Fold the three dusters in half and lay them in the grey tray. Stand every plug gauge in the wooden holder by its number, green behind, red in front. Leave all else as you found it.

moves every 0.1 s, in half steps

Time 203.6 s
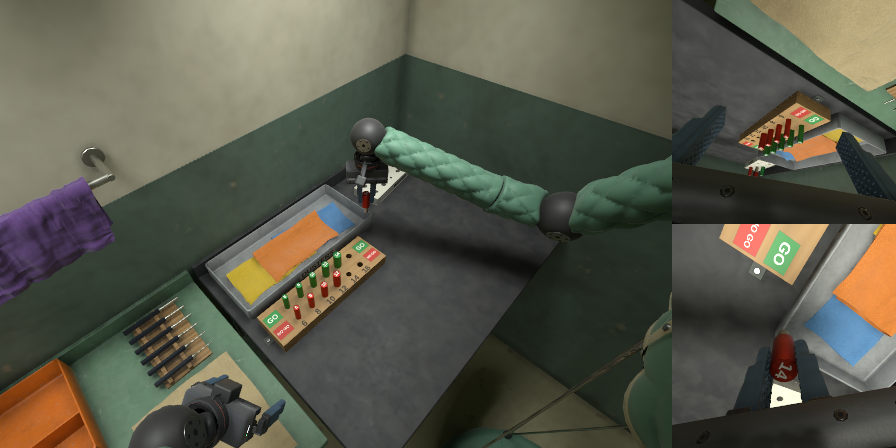C547 R519679432500600500400500502022e634654388 L459668300522582553408500538110e460560162

R481512387e481526448
R483510391e482524449
R484514395
R483516404
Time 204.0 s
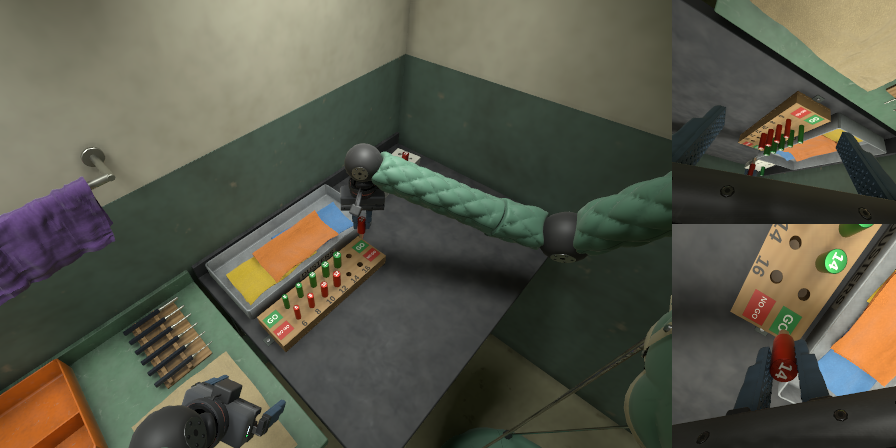C547 R515682410500600500400500502022e633660377 L459668300522582553408501538110e460560162

R478518410
R474518430
R472524440
R472526453
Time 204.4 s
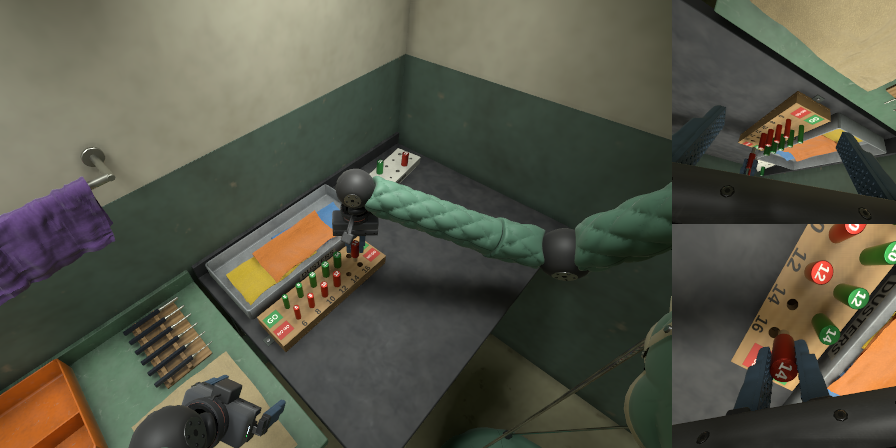C547 R509687394500600500400500502022e629663368 L459668300522582553408500538110e460560162

R473528460
R482518473
hold
hold
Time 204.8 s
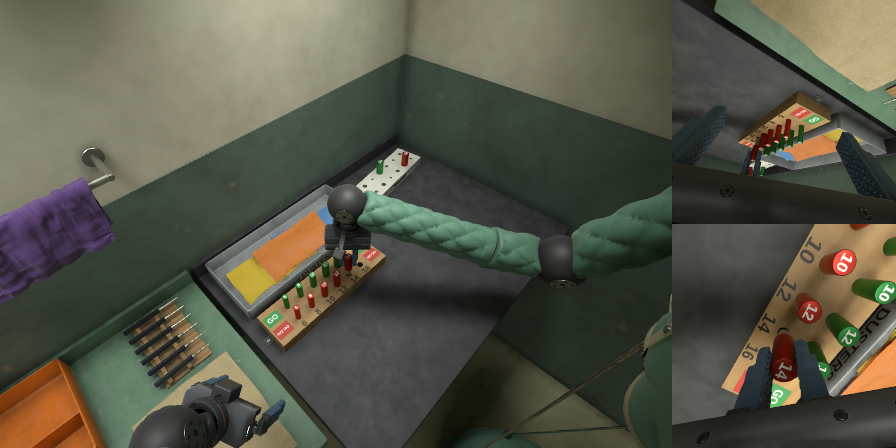C547 R505691388500600500400500502022e627664364 L459669300522582553408501538110e460560162

hold
hold
R503502500
R503506500
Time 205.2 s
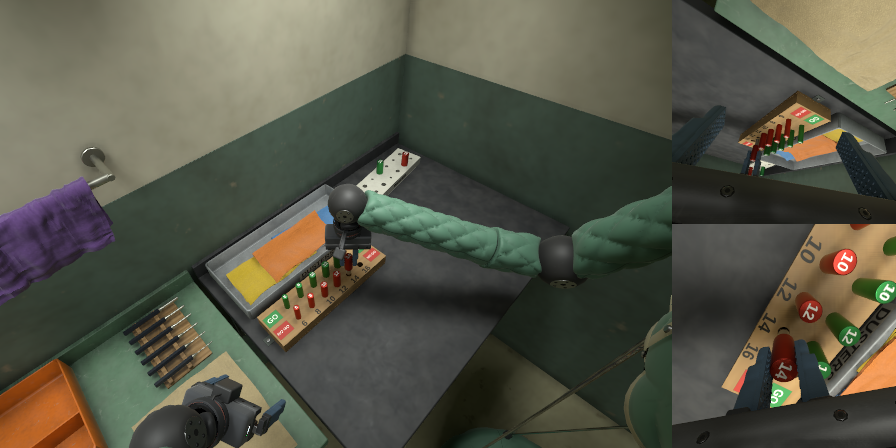C547 R505691388500600500400500502022e627664364 L459668300522582553408500538110e460560162

R503508500
R503506500
R503506500e491496508
R503506500
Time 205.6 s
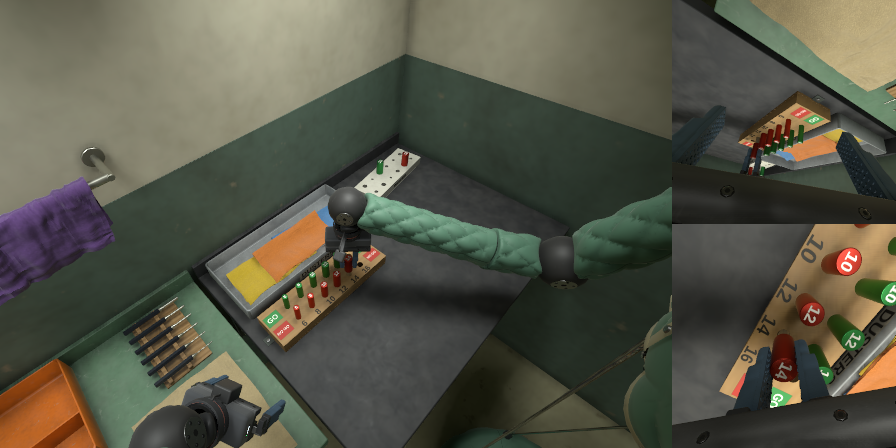C547 R505693388500600500400500502022e627664364 L459669300522582553408501538110e460560162

R503510500
R503516500
R503520500
R503520500
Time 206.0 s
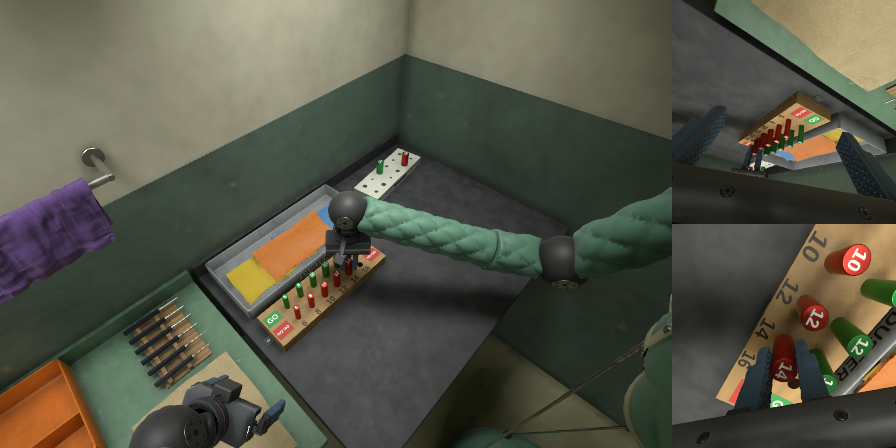C547 R505696388500600500400500502022e628664364 L459668300522582553408500538110e460561162

R504512499
hold
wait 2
R503500500500500500524
hold
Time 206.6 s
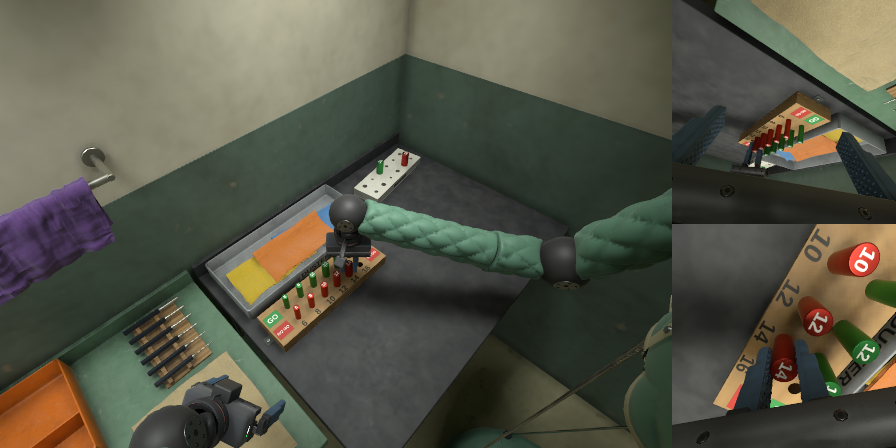C547 R505699388500600500400500502022e628665364 L459668300522582553408500538110e460561162

hold
hold
hold
hold
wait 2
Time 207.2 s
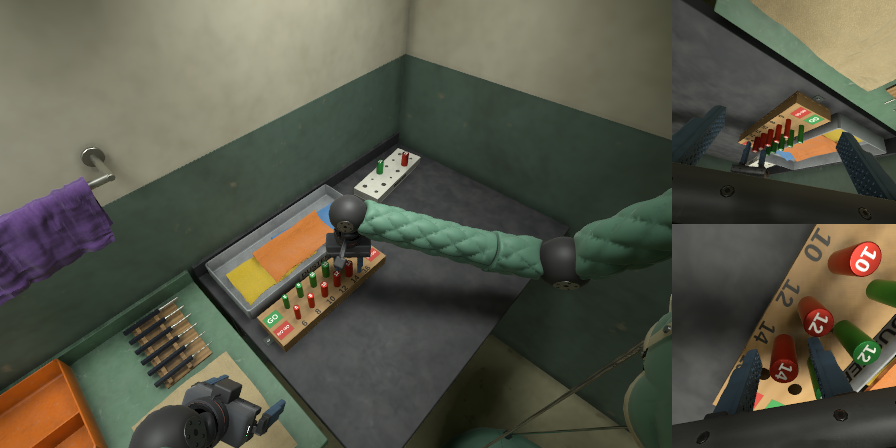C547 R505699388500600500400500502046e628665364 L459668300522582553408500538110e460561162

R503476500
R503454500
R501442502
R502448499
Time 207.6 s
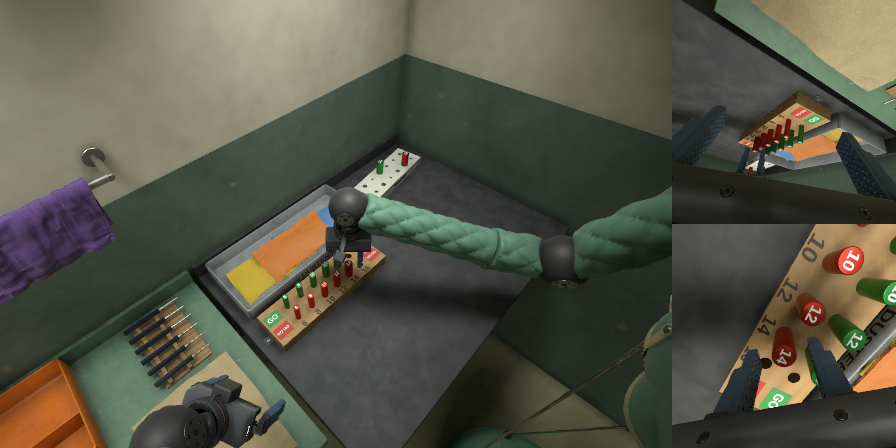C547 R505692388500600500400500502046e627664365 L459668300522582553408500538110e460561162

R502464499
hold
R503496500
hold
R504496507
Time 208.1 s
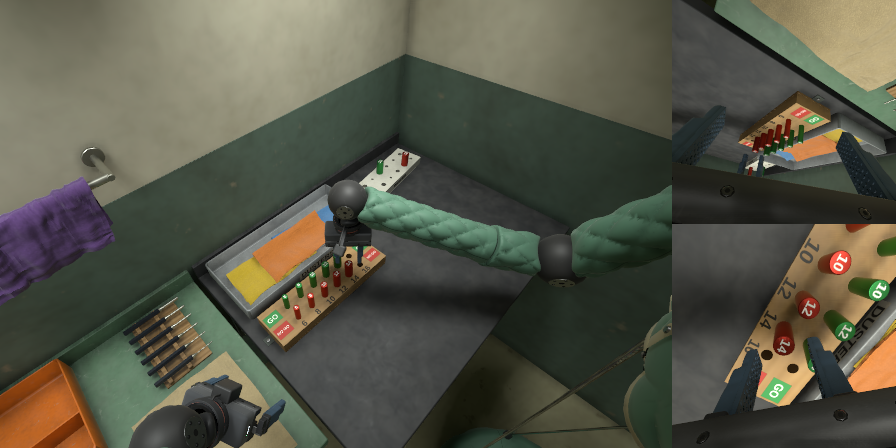C547 R505688388500600500400500502046e626664365 L459668300522582553408501538110e460561162

R514492541
R525488578e505482546
R532486599e509478556
R532486602e507476554
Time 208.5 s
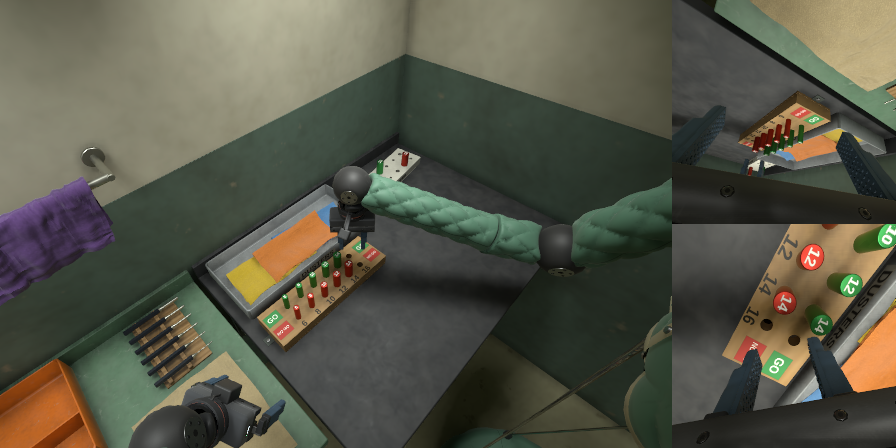C547 R509686401500600500400500502046e629661372 L459668300522582553408500538110e460560162

R532486602e505476551
R531488597e503476550
R531492594e504476547
R530490596e501474550
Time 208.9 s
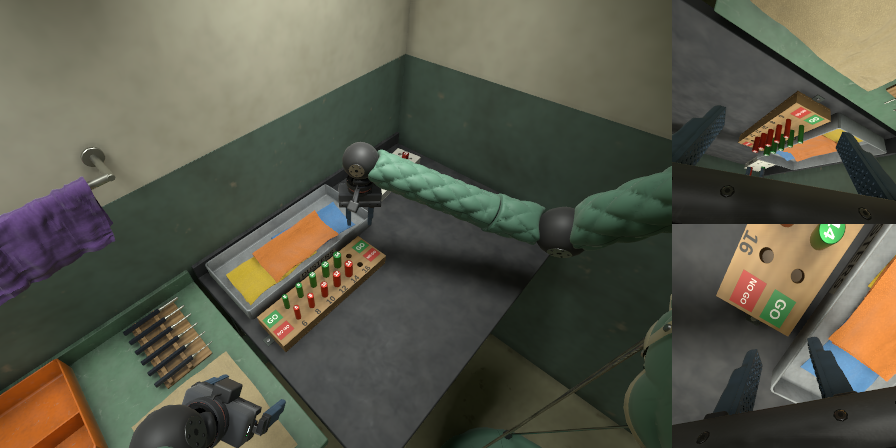C547 R515685421500600500400500502046e632657382 L459668300522582553408500538110e460560162

R530492596
R530494596
R530494593
R530496593
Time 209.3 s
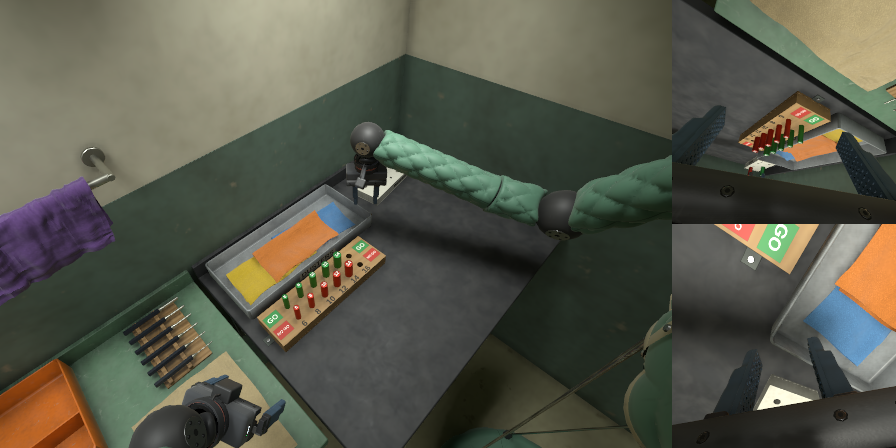C547 R520684441500600500400500502046e635653391 L459668300522582553408500538110e460560162

R529498591
R530496599
R534500603
R535502607
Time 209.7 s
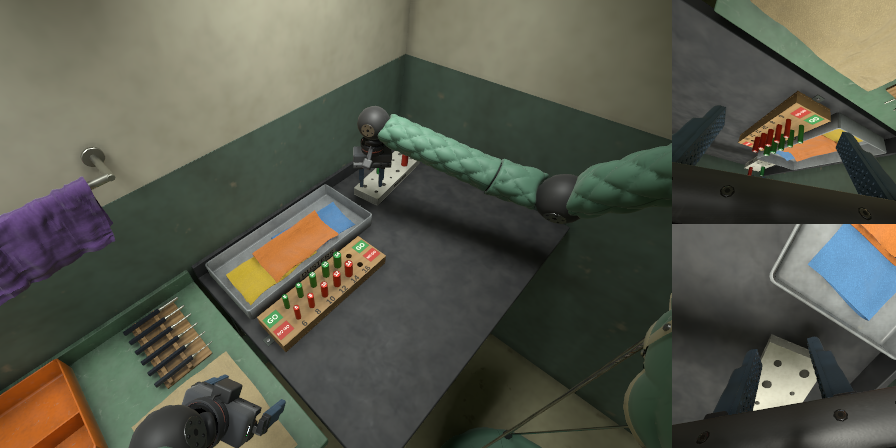C547 R526684461500600500400500502046e636647399 L459668300522582553408500538110e460560161

R534504610
R533504612
R533506606e481452548
R531508594e478454545
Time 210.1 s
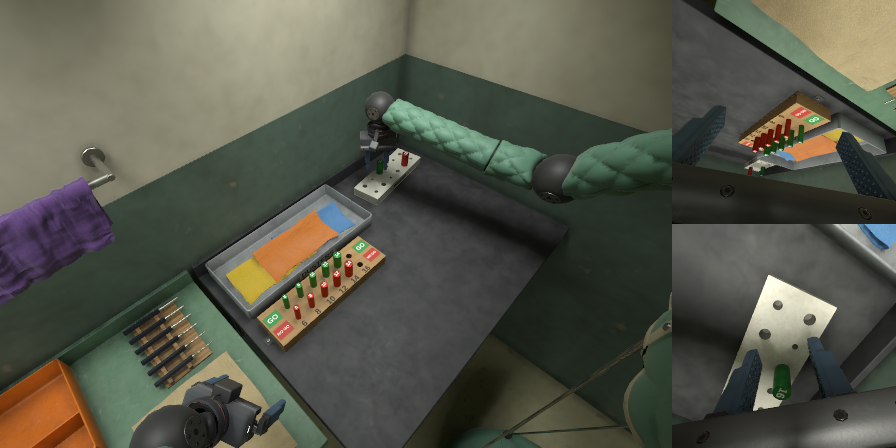C547 R532686481500600499400500502046e635639409 L459668300522582553408500538110e460560161

R527508580
R522510565
R515510545
R512516526
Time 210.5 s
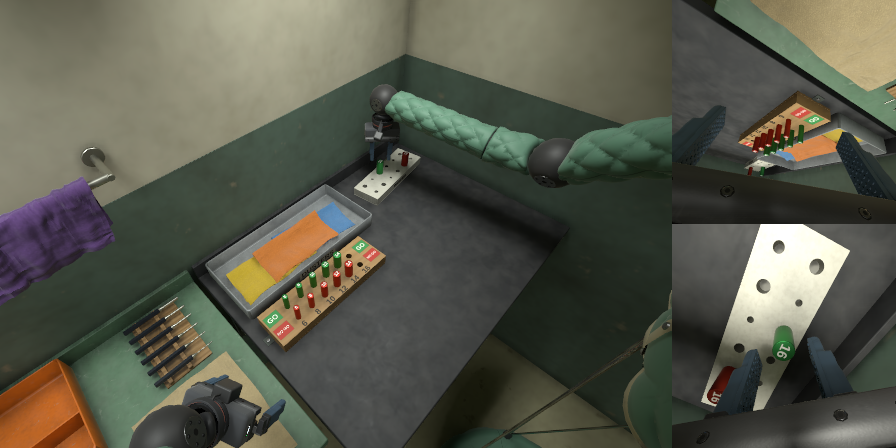C547 R536688497500600499400500502046e632633414 L459668300522582553408500538110e460560161

R505524509
R504532502
R502542499
R503544500
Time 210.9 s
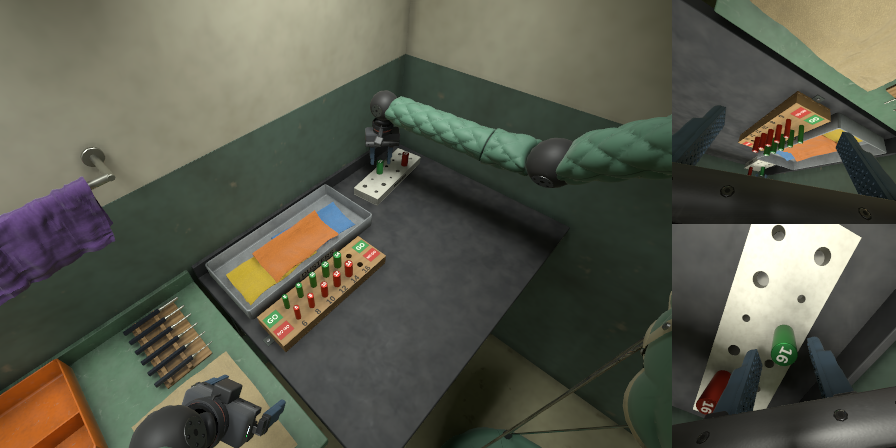C547 R537694499500600500400500502046e631633414 L459668300522582553408500538110e460560161

R503530500
R504510499
hold
hold
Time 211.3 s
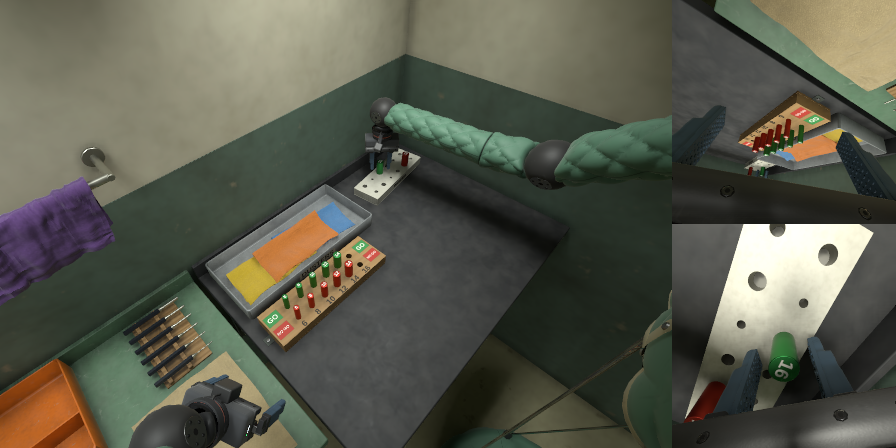C547 R537700499500600500400500502046e630634413 L459668300522582553408501538110e460560161

R503496500500500500494
hold
hold
R503498500500500500494
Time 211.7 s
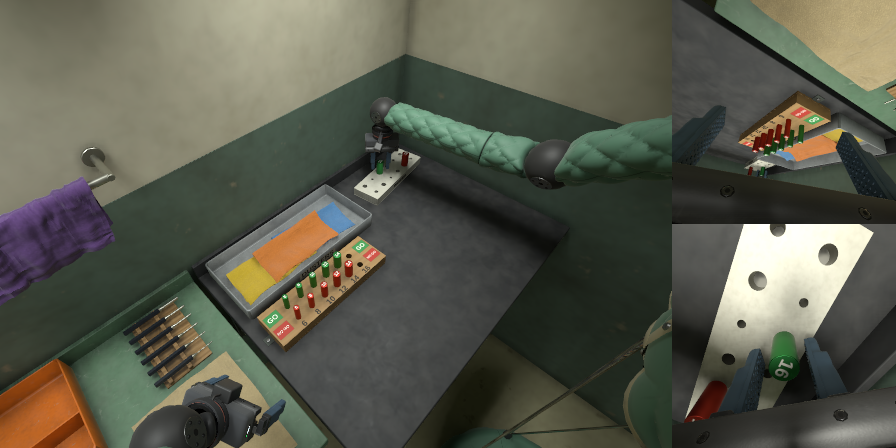C547 R537699499500600500400500502040e630634413 L459668300522582553408500538110e460560161

hold
R502498499500500500494
R503498497
R504496499500500500494
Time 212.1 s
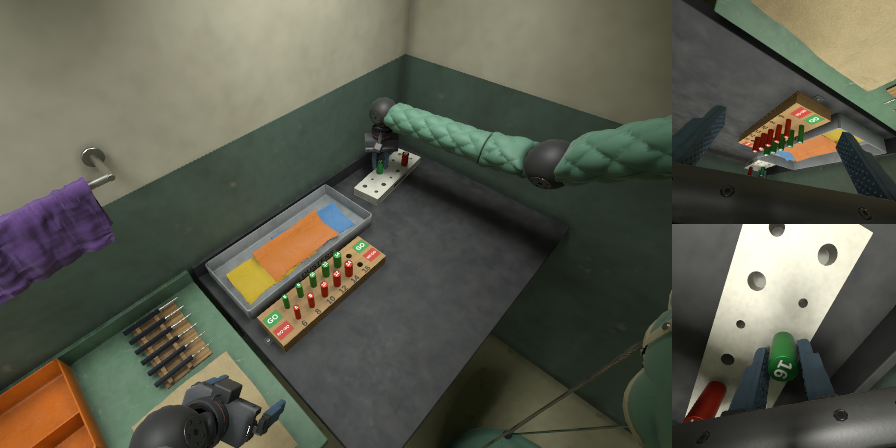C547 R537700499500600500400500502028e630634413 L459668300522582553408500538110e460560161

hold
R503496500500500500494
hold
hold
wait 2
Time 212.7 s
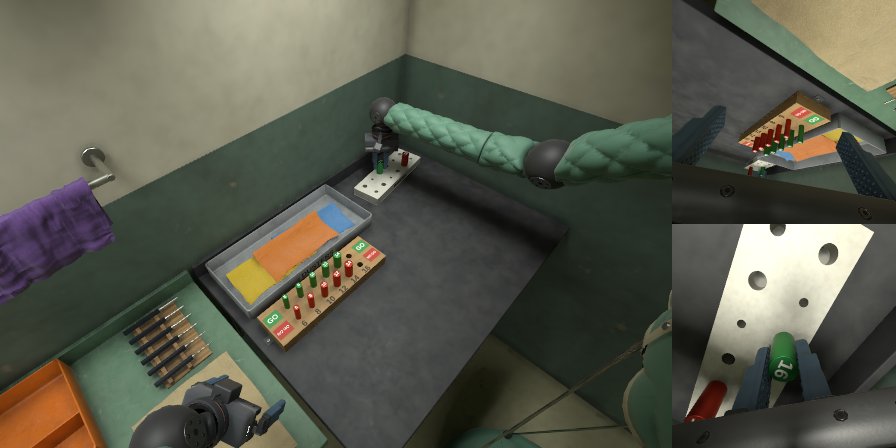C547 R537699499500600500400500502024e630634413 L459668300522582553408500538110e460560161

R502488499
R503476500
R503462500
R503452500
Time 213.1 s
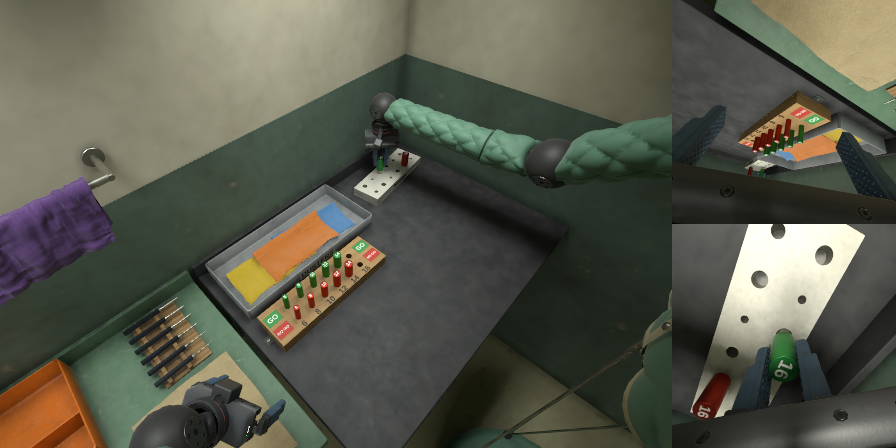C547 R537695499500600500400500502024e631633413 L459668300522582553408501538110e460560161

R504438499
R503426497
R503426485
R500434466
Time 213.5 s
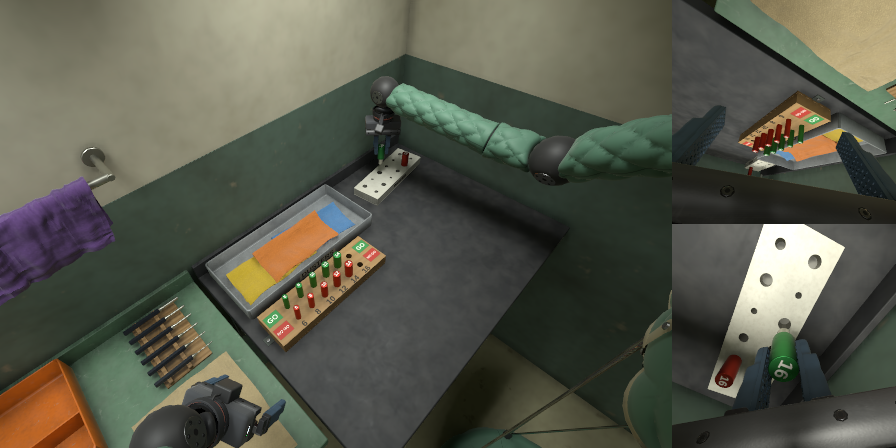C547 R537681497500600500400500502024e633633415 L459668300522582553408500538110e460560161

R495450439e509512489
R488468415
R479486405498500501500
R469496406
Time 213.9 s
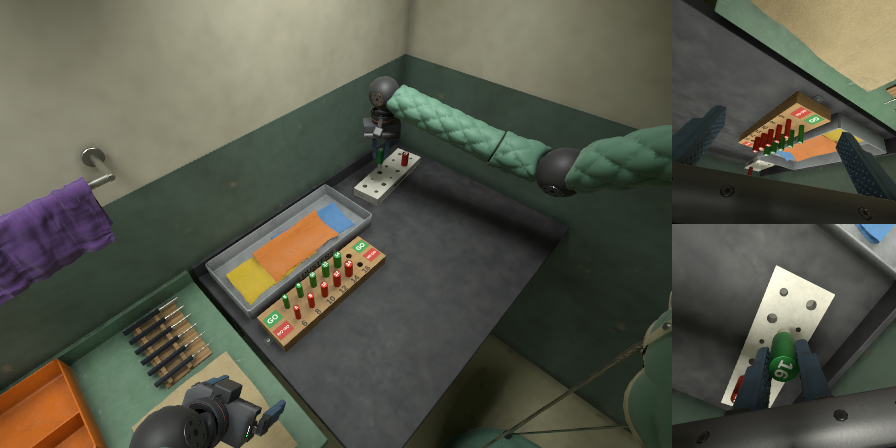C547 R533675481500600500400500502024e637638410 L459668300522582553408500538110e460560161

R460502405
R453504403
R453506403
R453504403
